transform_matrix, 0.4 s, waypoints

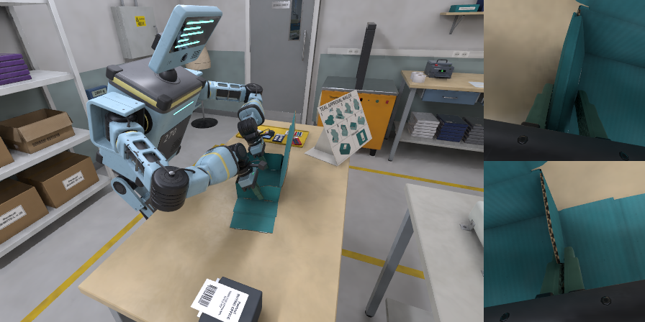R 527 -125 26, 48 4 -88, 9 -100 0, 3. L 502 112 29, 44 3 -90, 11 -99 2, 31. Base. Camera 690 -885 650, -26 82 -51, 96 29 -2
right matrix: 0.874 0.091 0.477 0.527 0.080 -0.996 0.044 -0.125 0.479 0.000 -0.878 0.026; gripper: 0.003
left matrix: 0.893 0.108 0.438 0.502 0.105 -0.994 0.031 0.112 0.438 0.019 -0.899 0.029; gripper: 0.031
base: 0.000 0.000 0.000

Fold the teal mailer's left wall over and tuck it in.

right matrix: 0.875 0.091 0.476 0.527 0.080 -0.996 0.044 -0.125 0.478 -0.001 -0.878 0.025; gripper: 0.005
left matrix: 0.879 0.117 0.463 0.503 0.109 -0.993 0.043 0.115 0.465 0.013 -0.885 0.025; gripper: 0.021
